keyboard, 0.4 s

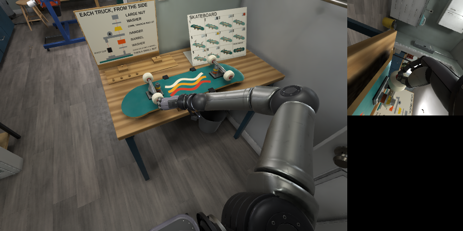R -59 528 491, -46 49 74, -88 -13 -46, 0, tips 15 33 104, 20 43 104, 6 38 53, -9 36 47. Base. Head -25 52. Camera 636, 0 79 62, 100 0 0

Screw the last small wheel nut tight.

> f1 k4 j7 thumb -5 -8 5 index -2 8 5 middle 0 -1 5 ring 0 -1 4
